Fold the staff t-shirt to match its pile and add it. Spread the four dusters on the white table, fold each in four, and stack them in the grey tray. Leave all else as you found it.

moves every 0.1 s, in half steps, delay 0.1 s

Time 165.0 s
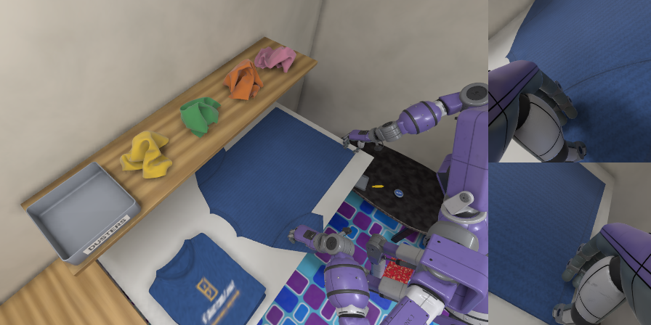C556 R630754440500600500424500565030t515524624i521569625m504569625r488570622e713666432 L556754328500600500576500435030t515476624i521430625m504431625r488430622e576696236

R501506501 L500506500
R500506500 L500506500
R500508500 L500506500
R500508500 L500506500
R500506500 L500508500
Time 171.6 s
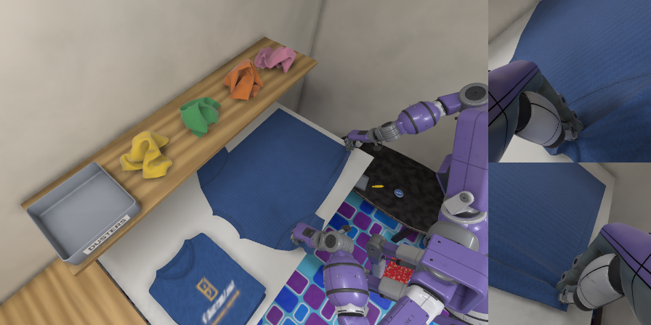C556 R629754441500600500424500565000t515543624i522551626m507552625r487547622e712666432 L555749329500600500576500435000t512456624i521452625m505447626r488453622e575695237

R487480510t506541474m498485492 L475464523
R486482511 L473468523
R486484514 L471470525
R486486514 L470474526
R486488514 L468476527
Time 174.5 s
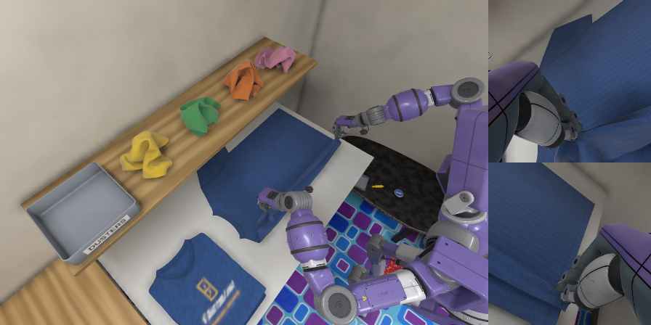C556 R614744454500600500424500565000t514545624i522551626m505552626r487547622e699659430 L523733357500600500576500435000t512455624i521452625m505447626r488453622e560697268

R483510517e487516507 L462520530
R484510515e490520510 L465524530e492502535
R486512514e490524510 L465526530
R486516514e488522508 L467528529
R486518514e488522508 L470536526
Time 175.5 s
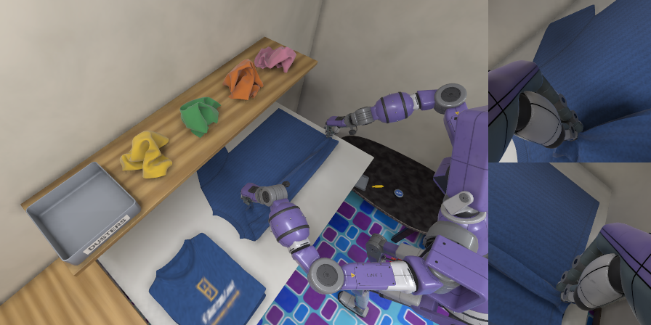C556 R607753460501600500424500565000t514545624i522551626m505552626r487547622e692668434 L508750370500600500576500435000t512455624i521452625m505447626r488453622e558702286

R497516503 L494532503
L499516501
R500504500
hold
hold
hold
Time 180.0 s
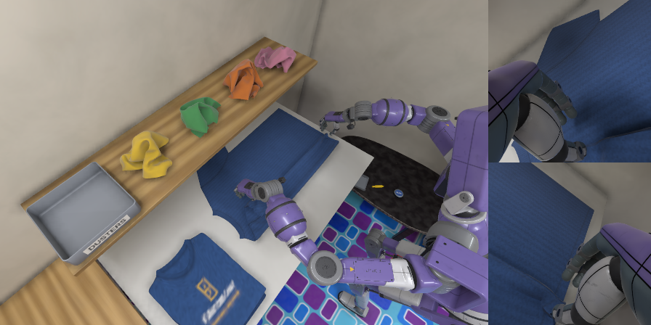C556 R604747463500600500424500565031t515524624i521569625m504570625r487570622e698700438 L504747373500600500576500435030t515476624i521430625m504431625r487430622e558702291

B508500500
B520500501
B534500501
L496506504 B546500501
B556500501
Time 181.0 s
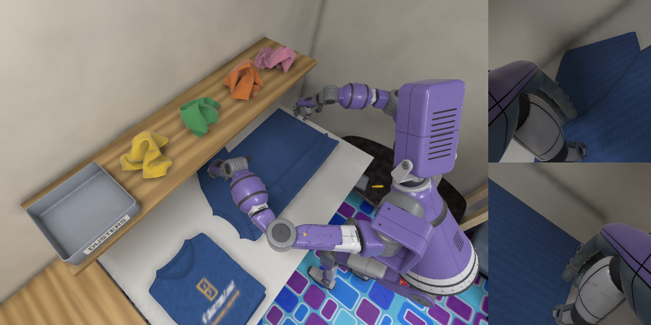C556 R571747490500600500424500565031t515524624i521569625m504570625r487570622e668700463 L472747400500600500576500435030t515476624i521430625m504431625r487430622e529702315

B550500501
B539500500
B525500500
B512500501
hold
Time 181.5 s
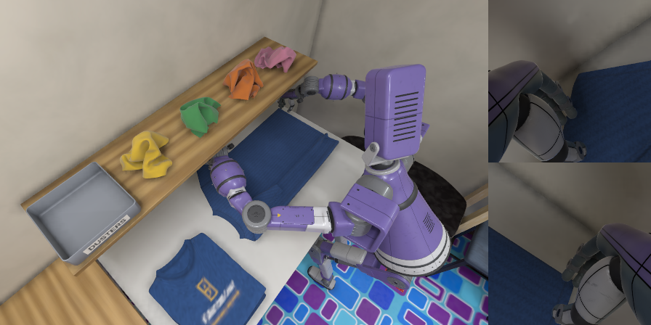C556 R555747504500600499424500564031t515524624i521569625m504570625r487570622e649700478 L455747413500600500576500436030t515476624i521430625m504431625r487430622e511702330

hold
hold
hold
hold
R498506504 L497506506
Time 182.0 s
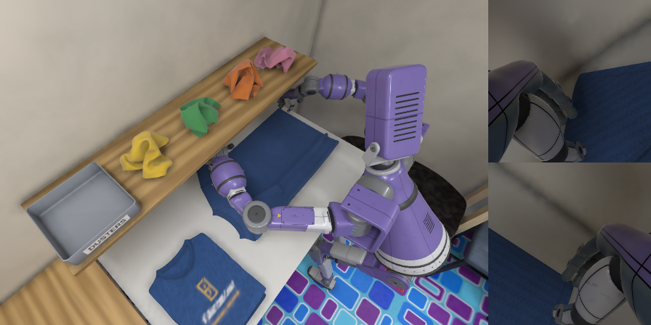C556 R555747503500600500423500564031t515524624i521569625m504570625r487570622e649700479 L456747412500600500577500436030t515476624i521430625m504431625r487430622e510702331

R496512507e494496500 L494512508
R493522513e487492501 L490522515
R491526517500502500500e484490501 L488528520500502500500
R490530518e486492500 L487532521
R490528518e483490500 L487528521
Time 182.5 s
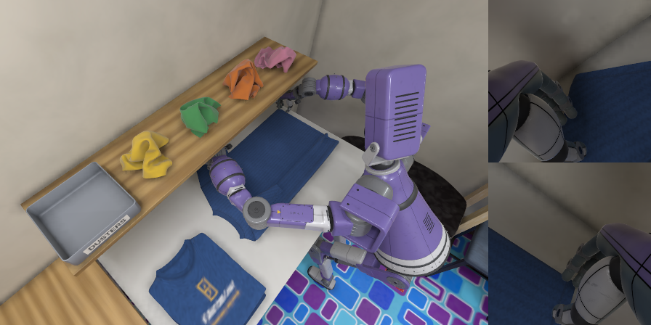C556 R553751506500600499424500565031t515524624i521569625m504570625r487570622e647699479 L453751416500600500576500435030t515476624i521430625m504431625r487430622e511703335

R493524515e486492500 L488524517
R494518511e489494500 L491518511
L496508507
R500502503
hold
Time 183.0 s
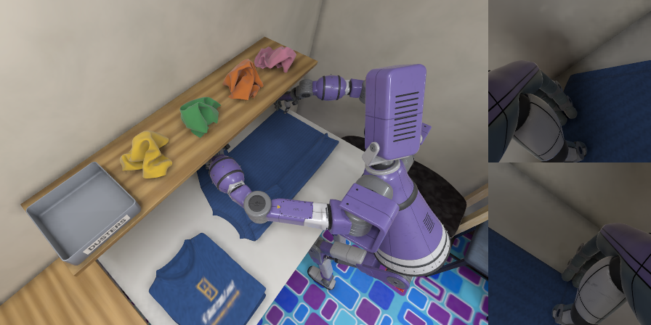C556 R551756509500600499424500565031t515524624i521569625m504570625r487570622e644697479 L451756419500600500576500435030t515476624i521430625m504431625r487430622e512705341

hold
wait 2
L500502500
R500504500 L500504500
R500506500 L500506500
R500508500 L500508500
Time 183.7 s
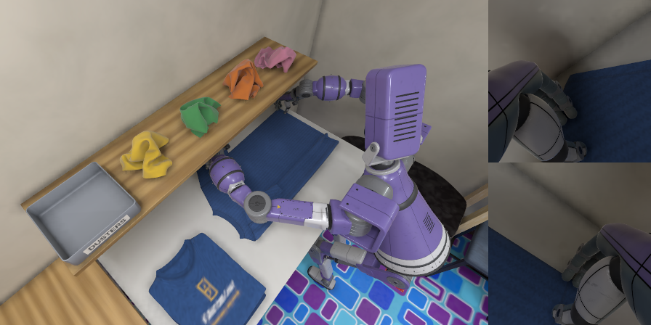C556 R552756509500600500424500565031t515524624i521569625m504570625r487570622e644697479 L451757419500600500576500435030t515476624i521430625m504431625r487430622e512705341

R500508500 L500508500
R500508500 L500508500
R500508500 L500510500
R500508500
hold
R500510500 Li501500500
hold
R500508500t499501501m500500501 Lm500499500
hold
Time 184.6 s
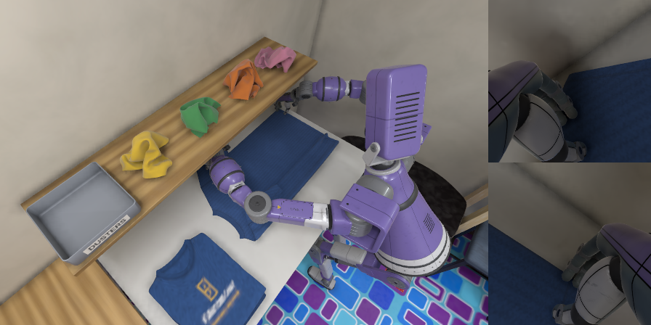C556 R552758509500600500424500565030t515524624i521569625m504569625r487570622e643698479 L451757419500600500576501435030t515476624i521431625m504431625r487430622e512706341

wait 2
Lt501499500
Rm500501500 Lm500499501
hold
Rt500500499
L500510500i499500500
Rt500507499i500496500m500495500r500494500 L501510499t500495500i500505500m500505500r500506500
R503508497t500505500 L503510497
R504508496i500495500r500494500 L504510496t500495500i500505500m500505500r500506500
R506508497t500504500i500495500m500495500r500494500 L504510496t500495500i500505500m500505500r500506500
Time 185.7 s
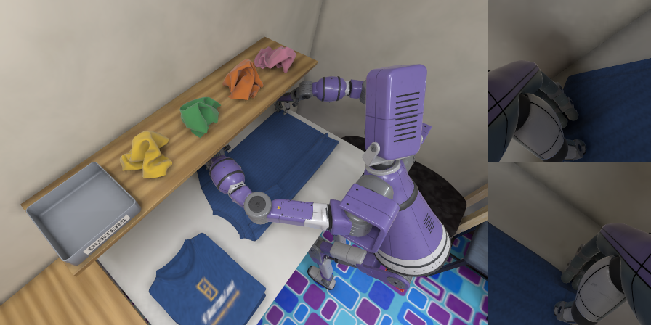C556 R552758509500600500424500565022t515528624i521566625m504565625r487564622e644698479 L452757419499600500576501435023t515473625i521434625m504435625r487435622e512706341

R506508497t500503500i500495500m500495500r500494500 L503510494t500495500i500505500m500505500r500506500
R506508497t500503500i500495500r500494500 L504510493t501495500i500505500m500505500r500506500
R506508497t500503500i500495500m500496500r500494500 L504510493t500494500i500505500m500505500r500506500
R504510496t500503500i500495500m500496500r500494500 L506510494t500495500i500505500m500505500r500506500
R506508494t500503501i500495500m500496501r500494499 L504512496t500495500i500506500m500505500r500506500
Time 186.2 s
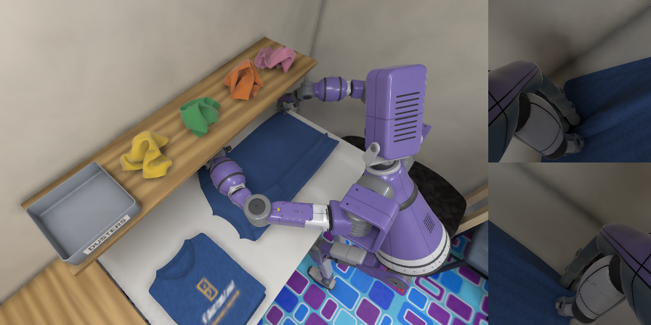C556 R553758508499600500424500565010t515533624i521559626m504559625r487556622e645698479 L453757418499600500576501435010t515467625i521441626m504442625r487444622e512706339

R506508494t500503501i500494500m500496501r500494499 L504512496t500494500i500506500m500505500r500506499
R507510496t500503500i500494500m500496500r500494500 L504510493t501494500i500506500m500505500r500506499
R506510497t500505500i500494499m500495500 L504510493t501493499i500506499m500505500
R506510497t500505500i500493498m500495500 Lt501492499i500507498m500505500
Rt500506500i500496499m500495500 Lm500506499
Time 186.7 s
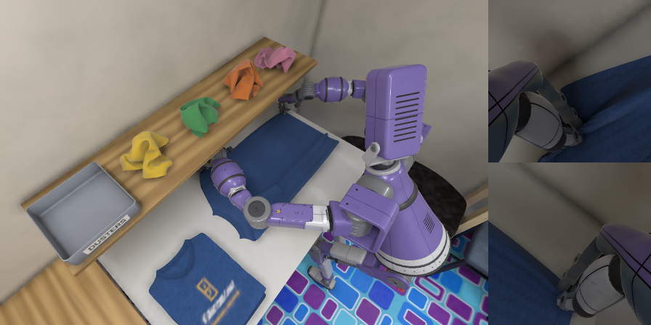C556 R554757507499600500424499565001t515537625i522553626m504553626r487547622e646697479 L454757417499600501576501435000t515462625i522447626m504448626r487452621e511706337

Rt500503499i499497499m500498499 Lt502481493i498512495m501505497
Rt502520492i498488495m501493496 Lt505465482i497521490m501510494
Rt504536482i497478490m501489494 L500512497t507454471i496528485m501514491
Rt507546472i497472485m501486492 Lt507454472m501514492
Rt506545473 L500510497
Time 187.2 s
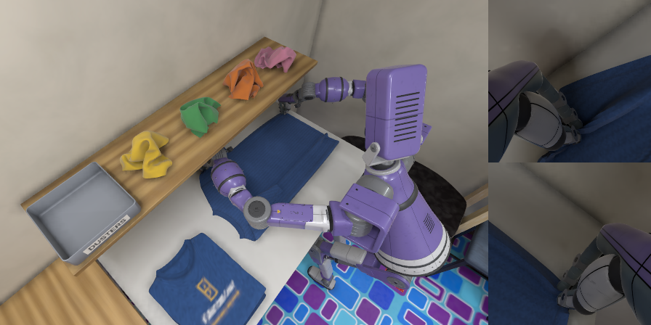C556 R554757507499600500424500565000t515540625i522552626m504550625r487547622e647697479 L454757417499600500576501435000t514459625i522449626m505449625r487453621e511706337

hold
Lt508456473
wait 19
R501508499 L500508497
R501500499 L502500496
R503490497 L504488493
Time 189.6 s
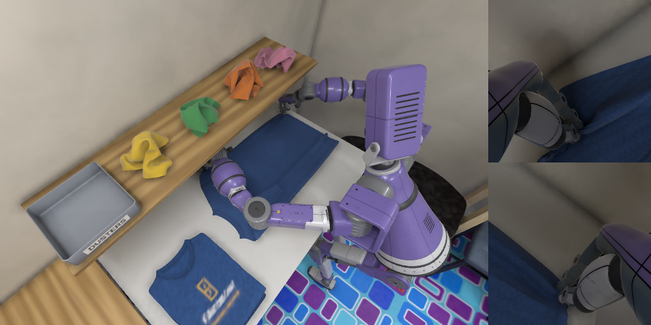C556 R554757506499600500424500565000t515542624i522552626m506551625r487547622e647697479 L454757417499600500576501435000t514459625i522450626m504449626r487453621e511707336

R509476495e507474502 L512472489
R512466492e510464502 L517460483
R513464488e514462500 L525462477
R516470485 L529468472
R519474485 L532468473
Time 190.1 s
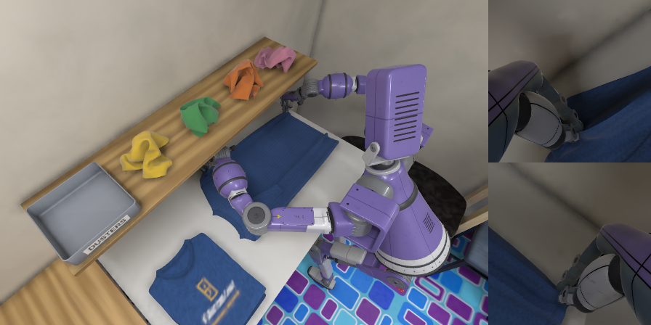C556 R557751504500600500424500565000t515542624i522552626m506551625r487547622e649691479 L459750413500600500576500435000t513458624i522451625m504449626r487453621e510704330

R520480484 L533470471
R519484485 L533472471
R517486483 L535472470
R520488484 L535476470
R522490482 L538482470
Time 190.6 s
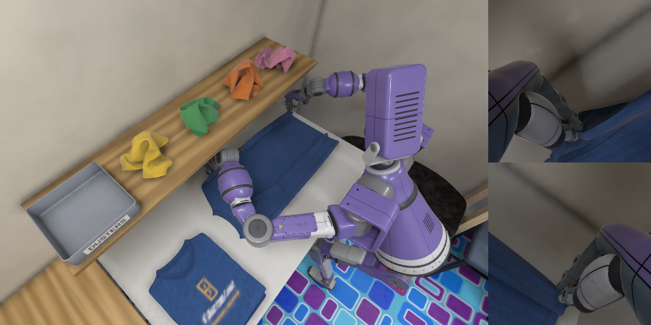C556 R562746500500600500424500565000t515542624i522552626m506551625r487547622e655688479 L467742405499600500576501435000t513457624i522452625m504448626r487453621e511701319

R522490482 L538488470
R522492482 L538490467
R522494482 L539492466
R522496482 L539494466e510488458
R523498481 L539498466
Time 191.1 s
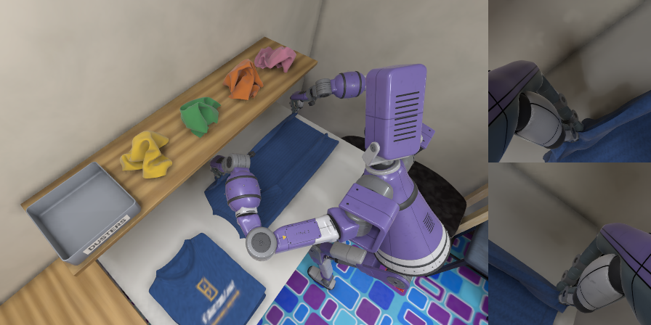C556 R567744495500600500424500565000t515542624i522552626m506551625r487547622e661687478 L477739396499600500576501435000t513457624i522452625m504448626r487453621e512700308

R523500481 L540500467
R522502482 L540504467
R522504482 L539504466
R522504482 L539506466
R522506479 L539508466
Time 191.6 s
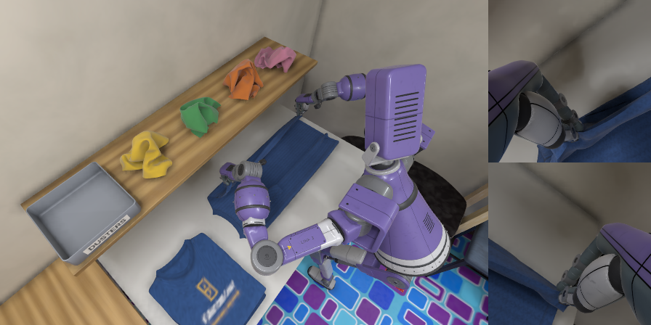C556 R573744490500600500424500565000t515542624i522552626m506551625r487547622e667688477 L487739388499600500576501435000t513457624i522452625m504448626r487453621e516698298

R522510479 L538512467
R522512482 L538514467
R522516482 L539518468
R520518484 L538522470
R519520485 L533528471
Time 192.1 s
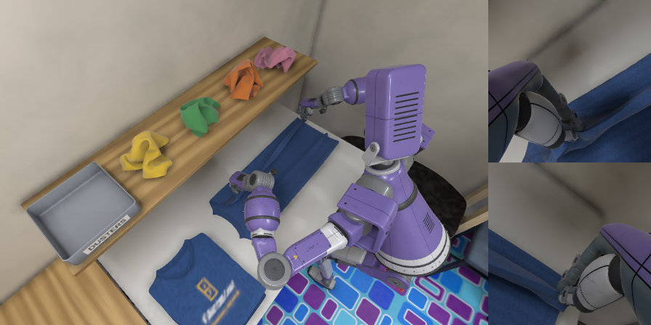C556 R579747486500600500424500565000t515542624i522552626m506551625r487547622e672689476 L497743379500600500576500435000t513457624i522452625m504448626r487453621e520698288

R517524486 L532534473
R514530486 L527538477
R512532489 L520540484
R507528493 L512538489
R506524497 L507532493
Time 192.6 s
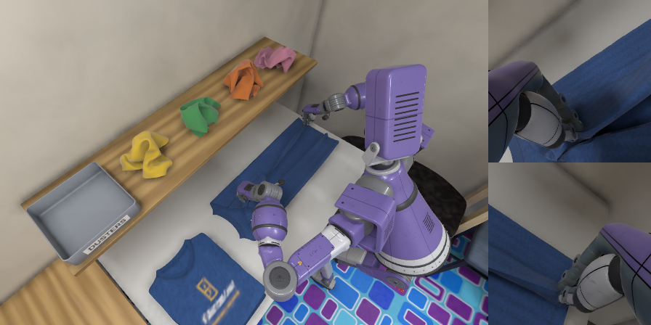C556 R582754482500600500424500565000t515542624i522552626m506551625r487547622e675691475 L504752373500600500576500435000t513457624i522452625m504448626r487453621e524698282

L503518497
hold
R500502500
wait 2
R500500500t507541474 L500500500t508459475m501515492
Rt504530484i498482491m499494496r500506500 L500498500t506472485i498514493m500507495r500495501
R500498500t501504496i499502498m498508499r500514501 L499496499t503498497i500493500m500493498r499485501
R501496499t501485500i500515500m499517500r499521500 L500496497t503516500i500485500m501483500r500482501
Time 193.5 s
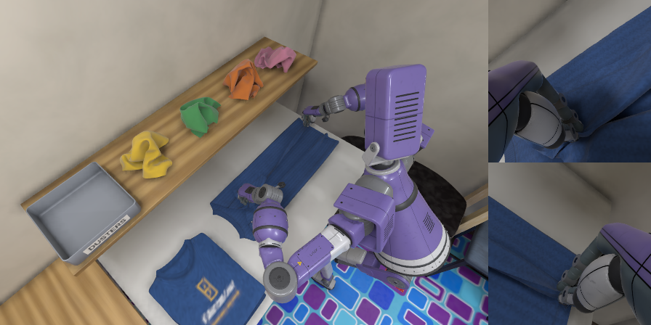C556 R583756482500600500424500565000t514542624i521553626m505551625r487548622e675692475 L505755373500600500576500435000t512457624i521451625m503448626r487452621e525699281

Rt501481501i501519500m500516501r500517500 L501496499t504521501i501480501m501484500r501488500
R501496499t501479501i501515499m500514501r501509499 Lt503521501i500482499m501488500r501490500
R500494500t500491500i500505499m500505500r501504500 L500496500t500509501i500491500m500496500
R500492500t500499500m500501500 L501494499i500499500
R501490499r500501500 L503490497t499498500m500501500
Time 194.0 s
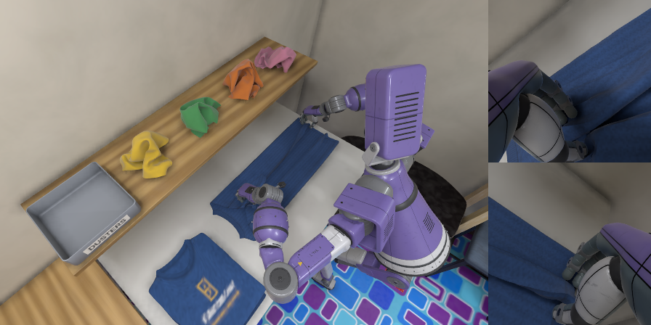C556 R583755482500600500424500565034t515522624i521571625m504570625r488569622e676691475 L505754373500600500576500435033t516478624i521429625m504430625r488432622e525699281

R503490497 L503490497m500501500
R503486497 L503486497t500499500
R504482496 L503482497
R506476494 L506476494
R506470494 L507470493
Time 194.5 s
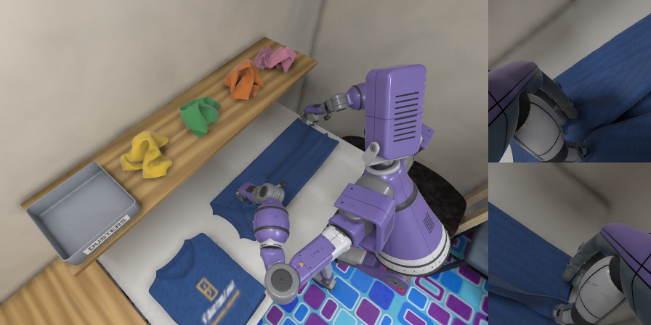C556 R584752481500600500424500565030t515524624i521570625m504569625r488570622e677691474 L506751372500600500576500435030t515476624i521431626m504430625r488430622e526698280

R506468494 L507466493
R507468493 L507468496
R504480496 L504480499
R501492499 L501494499
hold
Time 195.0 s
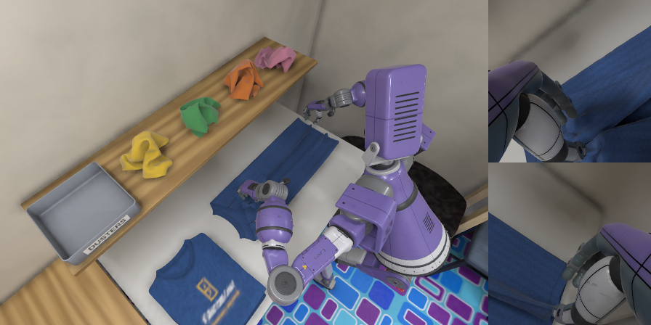C556 R585744480500600500424500565030t515524624i521570625m504569625r488570622e679689473 L508743371500600500576500435030t515476625i521431626m504430625r488430622e527695278

hold
L500500500
R501500501501500499500
R504502502500498497500
R508502500500494494500
R516502499500492492500
R520504498503488489500e507488496 Le500502500
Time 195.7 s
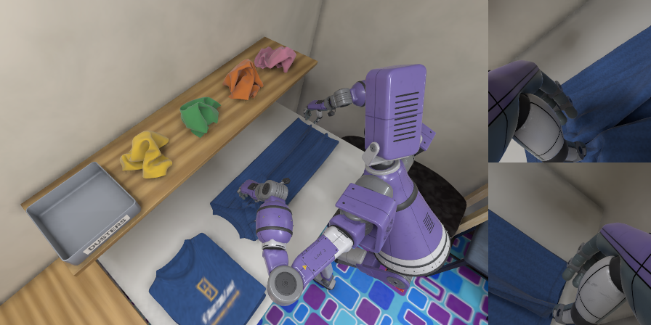C556 R586744480502600500423501564030t515524624i521570625m504569625r488570622e680689473 L507743370500600500576500435030t515476625i521431626m504430625r488430622e527695278

R523504498502484487500e509484492
R527504499502482484500e513486493
R533504497500480483500e512490492
R534504495499476482500e514488492
R537504492498474483500e516488490 Le499498499
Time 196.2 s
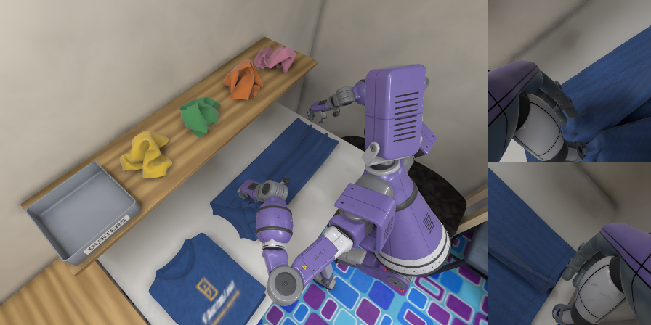C556 R593745479514599502415510552030t515524624i521570625m504569625r488570622e682686472 L507743371500600500576500435030t515476625i521431626m504430625r488430622e527696278

R538504491496472482500e519492491
R538502488495468483500e517494489
R537502487492466486500e519492488
R534502484492464488500e519494488
R533502480492462491500e523500486
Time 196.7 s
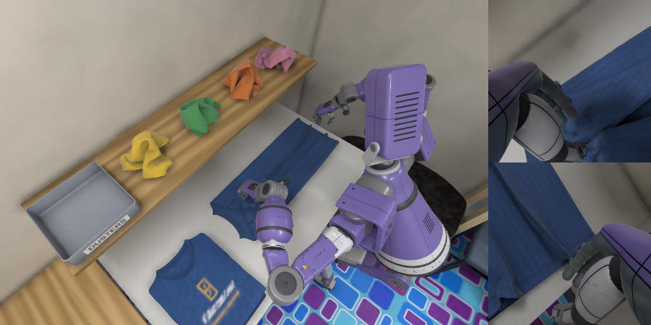C556 R604746477527596504407525527030t515524624i521570625m504569625r488570622e687684469 L507743371500600500576500435030t515476625i521431626m504430625r488430622e527695278

R530502477489460494500e519504488
R523500475487460498500e519500488
R519500474487460501500e513506490
R512498472487460504500e514508492
R509498472487460507500e510510493
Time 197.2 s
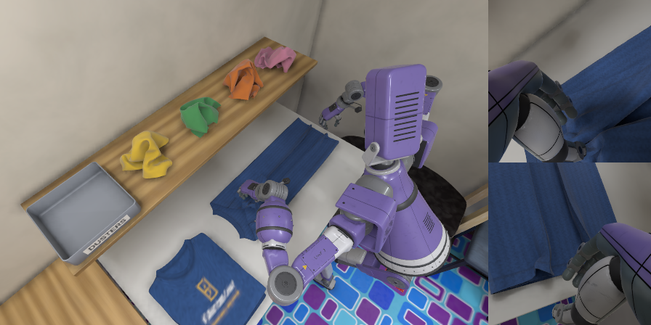C556 R610746470528596506405529490030t515524624i521570625m504569625r488570622e693685466 L507743370500600500576500435030t515476625i521431626m504430625r488430622e527695278

R505498470490460510500e510508493
R502496470490460512500e509510495 Le499496499
R499494470491462514500e506510494
R496494473490466515500e503512497
R495494474491470514500e504512499
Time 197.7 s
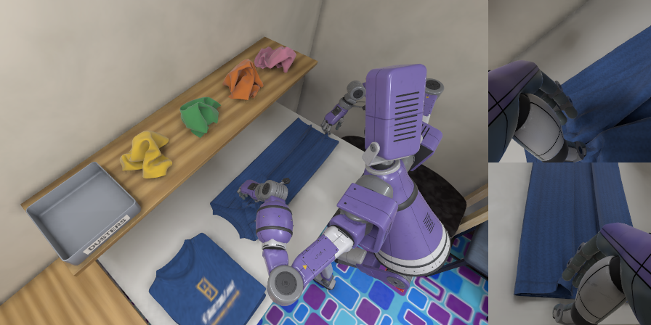C556 R611745463517598505412517455030t515524624i521570625m504569625r488570622e695688465 L507743371500600500576500435030t515476625i521431626m504430625r488430622e527695278

R492494477493472515500e501516501
R492494480494476514500
R493494484494480511500
R495494486496484510500
R496496490497488508500
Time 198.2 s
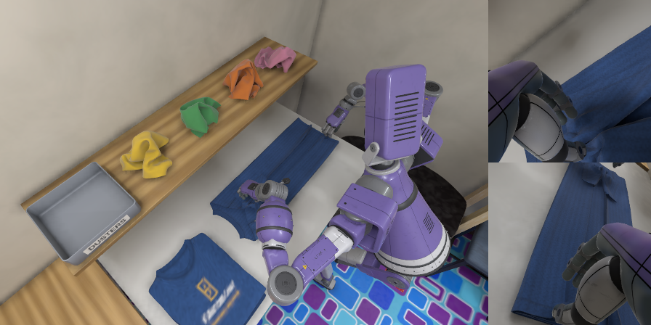C556 R609744457504600501424504435030t515524624i521570625m504569625r488570622e695690465 L507743370500600500576500435030t515476625i521431626m504430625r488430622e527695278

R497498494498492504500
hold
hold
R500498500
hold
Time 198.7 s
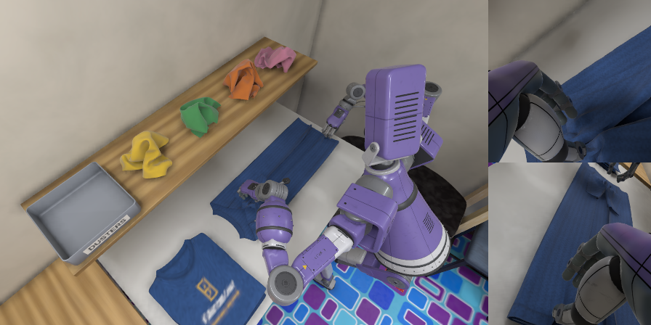C556 R608743456500600500428500430030t515524624i521570625m504569625r488570622e695691465 L507743371500600500576500435030t515476625i521431626m504430625r488430622e527695278

hold
hold
R501502499t500497500i500502500m500503500r500503500 L510498516500508500500t500502500i500498500m500498500r500497500
L522494535500514500500t500503500i500497500m500497500
R500504500 L534492559500522500500
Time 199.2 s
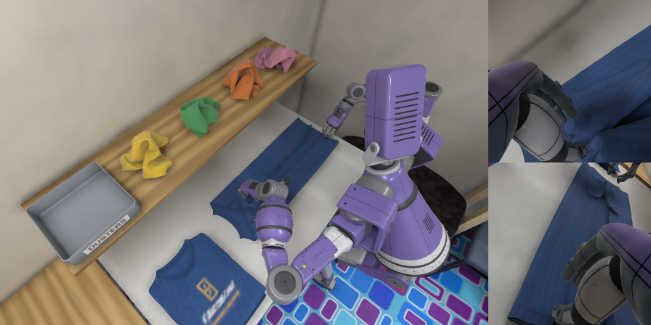C556 R608743455500600500428500430033t515523624i521571625m504571625r487571622e695691465 L509743372500600500574500432032t515477625i521430626m504430625r488429622e526695279

L542490573500528500500
R500504500 L549490580500532500500
R500504500 L550490582500532500500e460508577
R501506499 L552492583500532500500e464508587
R500506500 L550494582500532500500e470510584
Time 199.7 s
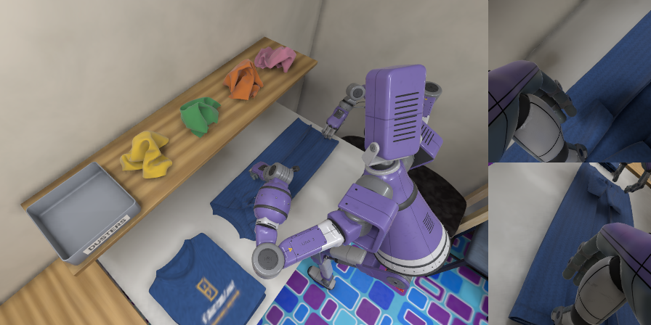C556 R608744455500600500428500430036t515521624i521572625m504572625r487573622e695691465 L520741392500600500554500416036t515479625i521428626m504428625r488427622e517699296

R500504500501500501500 L552496581501532499500e477512586
R500506500 L552496583501532499500e481510590
R501506499 L552496583500532500500e485506592
R500506500 L554498583500532500500
R500506500 L553498582503532500500
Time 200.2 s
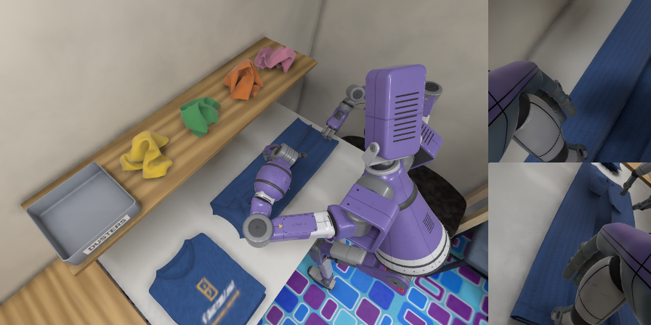C556 R608746455500600501428500430036t515521624i521572625m504572625r487573622e695691465 L534740413500600499528499404036t515479625i521428626m504428625r488427622e510701319

R500506500 L553498585503530500500
R500506500 L556500588501530499500
R500506500 L557502589500528500500e516500598
R500506500 L558502593501528501500e522498598
R500506500 L561504596503528500500e529500597
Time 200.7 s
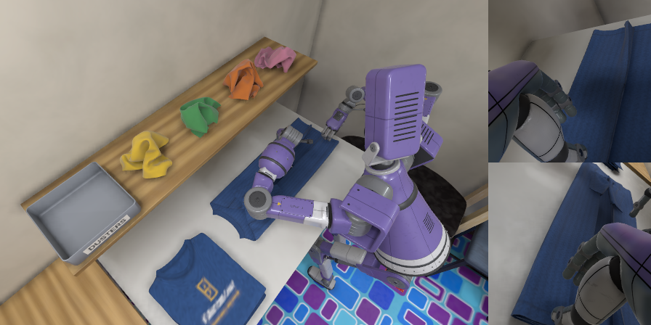C556 R608747455500600501428500430036t515521624i521572625m504572625r487573622e695691465 L548740436500600499501499400036t515479625i521428626m504428625r488427622e512703344

R500508500 L558506593501528499500
R500508500 L558506593501528499500
R500510500 L559508591503528500500
R500510500 L560510586501528501500
R500510500 L556512579500528500500
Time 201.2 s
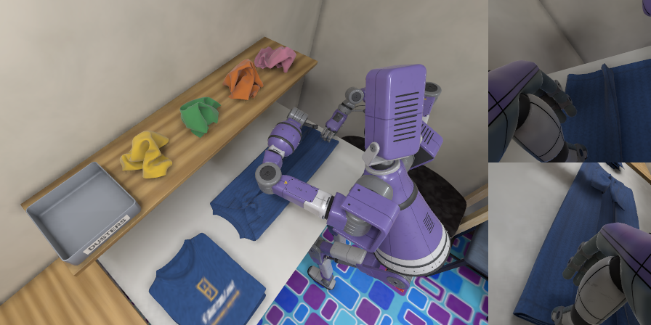C556 R608749455500600501428500430036t515521624i521572625m504572625r487573622e695692465 L564741460500600500476500403036t515479625i521428626m504428625r488427622e522703369

R500510500 L553516573501528499500e559502571
R500514500 L551532565503522500500e554498557
R500518500 L547548555503514500500e550490549
R500518500 L536554543503508500500e540492536
R500514500 L522548529e529504525
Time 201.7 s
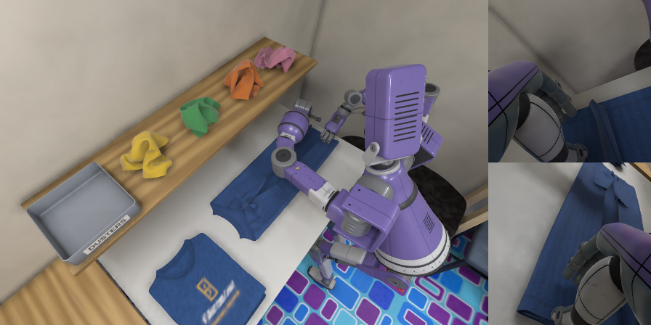C556 R608753455500600501428500430036t515521624i521572625m504572625r487573622e695693465 L578749477500600499457499410036t515479625i521428626m504428625r488427622e537703386

R500508500 L511532514500502500500
hold
hold
hold
hold
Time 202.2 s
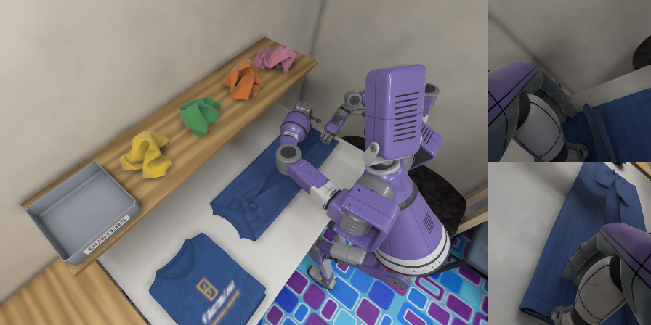C556 R608754455500600500428500430036t515521624i521572625m504572625r487573622e695694465 L580754480500600500456500410036t515479625i521428626m504428625r488427622e542704390

R496504498 L499504499
R494506497 L496506496501502499500
R494506494 L493508496503504500500
R494506494 L493508496
L497506497500502500500
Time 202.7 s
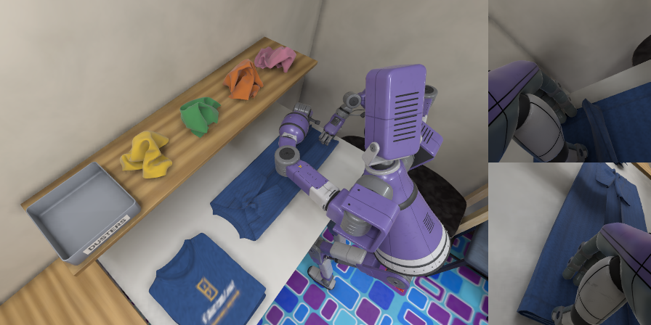C556 R607755454500600501428500430036t515521624i521572625m504572625r487573622e694696465 L579755479500600501455501411036t515479625i521428626m504428625r488427622e541704389

hold
L500500500
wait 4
R501500499
hold
hold
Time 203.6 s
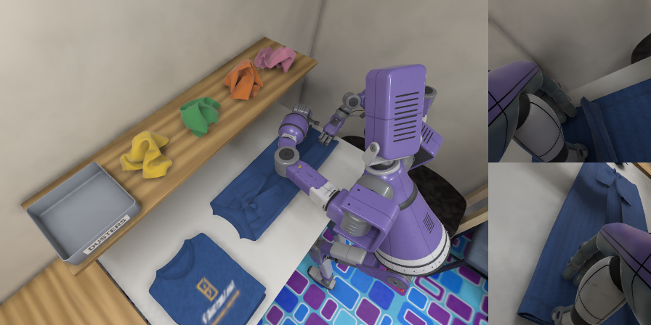C556 R607756454500600501428500430036t515521624i521572625m504572625r487573622e694696465 L579756479500600501454501411036t515479625i521428626m504428625r488427622e540705388

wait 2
R500502500 L500502500
R500504500 L500504500
R500506500 L500508500
R500508500 L500510500
R500508500 L500510500
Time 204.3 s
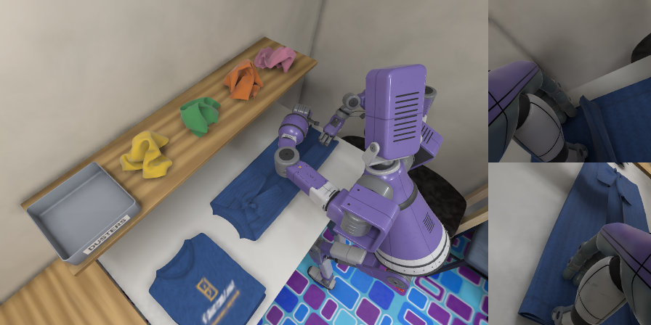C556 R607757454500600501428500430036t515521624i521572625m504572625r487573622e694697465 L579757479500600501454501411036t515479625i521428626m504428625r488427622e541705388

R500508500
R500508500497500500500
Ri500501501
Rt501501500 Lt501499500
R500506500
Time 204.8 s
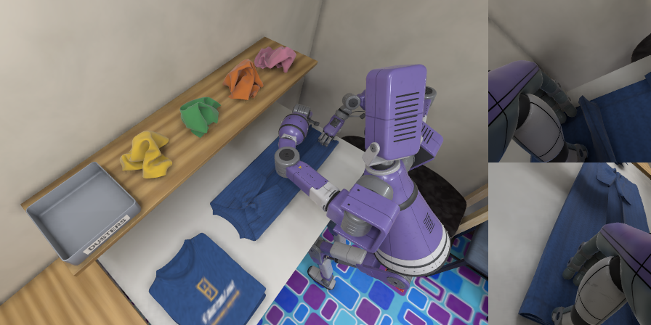C556 R607757454500600500428500430036t515521624i521572625m504572625r487573622e694697466 L579757479500600501454501411036t515479624i521428625m504428625r488427622e541706388

R500506500500500500500m500501501
hold
Rt501502500
Ri500502500
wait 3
Lm499500501
Rt500505500i500496500m500496500r500495500 L499510499t501495500i500505500m500504500r500505500
R499506499i500495500m500495500 L499508496t500494500m500505500r500506500
R497506497i500495500m500495500r500495500 L497508494i500506500m500506500r500506500
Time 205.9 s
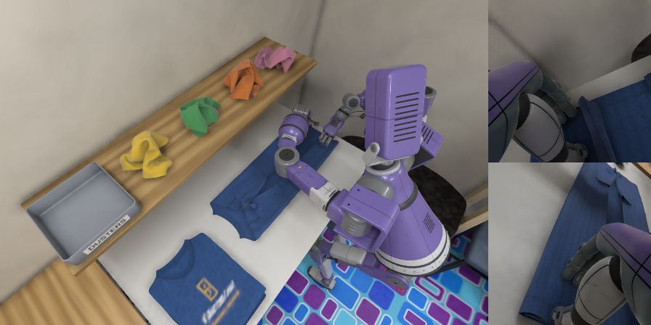C556 R607757454500600500428500430033t515522624i521570625m504571625r487570622e694697465 L579757479500600501454501411033t515478625i521429626m504429625r488430622e541706388

R496506496t500505500i500495500m500495500r500495500 L496510496t500494500i500506500m500505500r500506500
R496506496i500495500m500495500r500495500 L494510494t501494500i500506500m500505500r500506500
R496506496t500505500i500495500m500495500r500495500 L494508494t501494500i500506500m500505500r500506500
R496508496t501505500i500494500m500495500r500494500 L494510494t501494500i500507500m500505500r500506500
R496508496t501506500i500494500m500495500r500494500 L496510493t500494500i500507500m500505500r500506500
